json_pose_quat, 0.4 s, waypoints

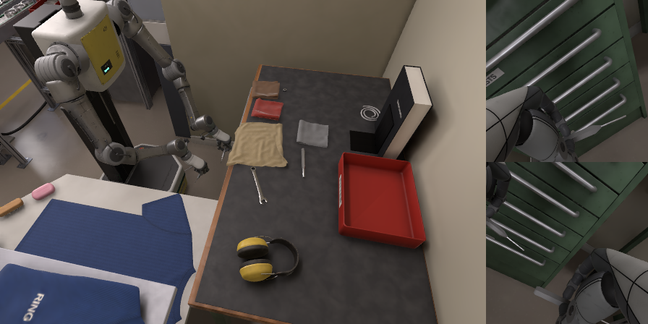R 498 -95 508, 0 3 -100, 98 -19 0, 0, tips 17 37 122, 20 60 123, 7 48 69, -11 46 62. L 589 99 499, 0 -2 -100, -100 0 0, 0, tips 18 -40 122, 19 -61 124, 7 -48 69, -11 -47 60. Base. Camera 924 -1001 1820, -12 61 -78, 98 18 -1
{"right": {"position": [0.498, -0.095, 0.508], "rotation": [0.011, -0.770, -0.638, -0.012], "gripper": 0.000, "thumb": [0.017, 0.037, 0.122], "index": [0.020, 0.060, 0.123], "middle": [0.007, 0.048, 0.069], "ring": [-0.011, 0.046, 0.062]}, "left": {"position": [0.589, 0.099, 0.499], "rotation": [0.006, 0.707, -0.708, 0.006], "gripper": 0.000, "thumb": [0.018, -0.040, 0.122], "index": [0.019, -0.061, 0.124], "middle": [0.007, -0.048, 0.069], "ring": [-0.011, -0.047, 0.060]}, "base": [0.000, 0.000, 0.000]}

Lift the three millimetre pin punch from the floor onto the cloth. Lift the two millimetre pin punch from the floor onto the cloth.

{"right": {"position": [0.498, -0.095, 0.512], "thumb": [0.017, 0.041, 0.121], "index": [0.020, 0.055, 0.121], "middle": [0.007, 0.048, 0.070]}, "left": {"position": [0.589, 0.099, 0.503], "thumb": [0.016, -0.046, 0.120], "index": [0.020, -0.057, 0.122], "middle": [0.007, -0.048, 0.068], "ring": [-0.011, -0.047, 0.061]}}
